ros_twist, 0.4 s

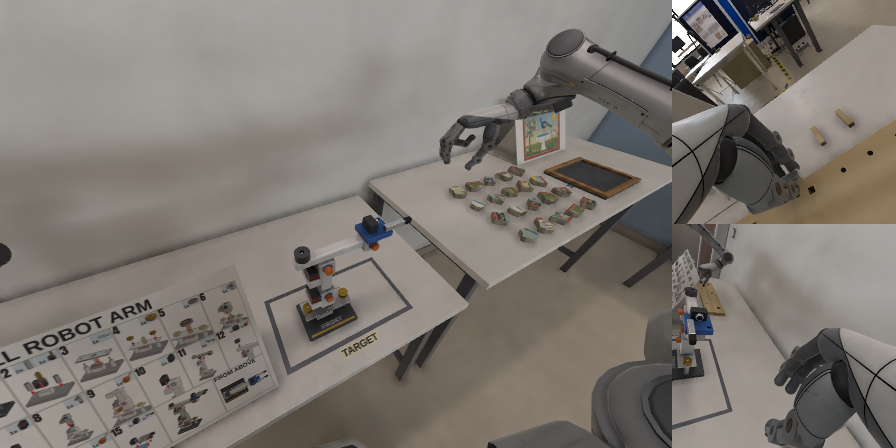R 622 -431 351, -9 25 -96, 50 85 18, 38, tips 14 23 134, 25 78 135, 7 77 136, -11 43 72. L 435 622 77, -5 -1 -100, 96 27 -5, 7, tips 16 -38 135, 26 -60 136, 7 -61 135, -11 -46 61. Base. Camera 138 -17 631, 74 -15 -66, -20 -98 0

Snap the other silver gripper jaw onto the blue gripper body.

right_twist: {linear: {x: 0.000, y: 0.000, z: 0.000}, angular: {x: 0.00, y: 0.00, z: 0.00}}
right_gripper: {position: 0.038}
right_thumb: {thumb_x: 0.000, thumb_y: 0.000, thumb_z: 0.000}
right_index: {index_x: 0.000, index_y: 0.000, index_z: 0.000}
right_middle: {middle_x: 0.000, middle_y: 0.000, middle_z: 0.000}
right_ring: {ring_x: 0.000, ring_y: 0.000, ring_z: 0.000}
left_twist: {linear: {x: 0.035, y: -0.104, z: 0.063}, angular: {x: 0.00, y: 0.00, z: 0.00}}
left_gripper: {position: 0.000}
left_thumb: {thumb_x: 0.000, thumb_y: 0.000, thumb_z: 0.000}
left_index: {index_x: 0.000, index_y: 0.000, index_z: 0.000}
left_middle: {middle_x: 0.000, middle_y: 0.000, middle_z: 0.000}
left_ring: {ring_x: 0.000, ring_y: -0.002, ring_z: -0.002}
cmd_vel: {linear: {x: 0.000, y: 0.000}, angular: {z: 0.000}}
